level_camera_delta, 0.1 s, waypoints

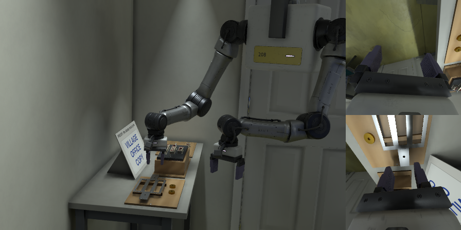R -58 520 1598, 1 100 0, -100 1 5, 48. L 212 474 1353, 0 100 0, -79 0 62, 94. Base. Camera 612, 1 19 98, 100 -3 0

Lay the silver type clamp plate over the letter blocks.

R497531496501510501500 L500499500 B500500500
